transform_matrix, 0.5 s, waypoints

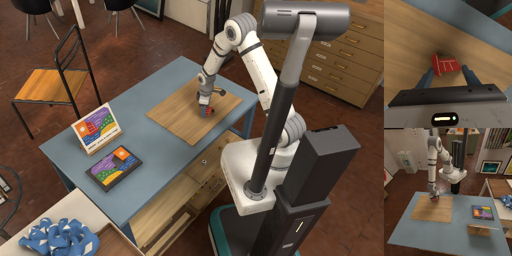R 499 188 37, 0 0 -100, -90 43 0, 71. Base. Camera -584 514 1138, 65 -15 -74, -23 -97 0
matrix: -0.429 -0.903 0.004 0.499 -0.903 0.429 0.005 0.188 -0.006 -0.002 -1.000 0.037; gripper: 0.071
base: 0.000 0.000 0.000

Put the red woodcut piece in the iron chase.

matrix: -0.441 -0.898 0.004 0.496 -0.898 0.441 0.005 0.193 -0.006 -0.001 -1.000 0.058; gripper: 0.064
